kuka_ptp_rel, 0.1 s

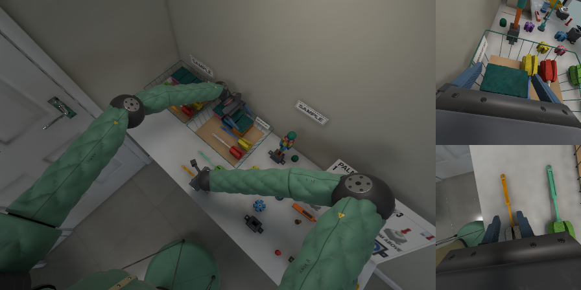R joints 91 20 -131 116 46 -32 -133, 576 87 68, 12 44 -89, 96 -28 -1, 36. L joints 80 12 -125 42 -3 67 -114, 957 -5 98, -26 -80 -54, -95 31 0, 107. Torso joints 792. Base. Camera 399 -142 1040, 36 20 -91, 43 -90 -3

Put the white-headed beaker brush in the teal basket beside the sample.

R: PTP_REL {A1 -1.30, A2 -0.45, A3 0.14, A4 -1.15, A5 -1.23, A6 -0.18, A7 0.32}
L: PTP_REL {A1 1.27, A2 1.02, A3 0.31, A4 1.74, A5 -0.45, A6 -0.17, A7 0.81}
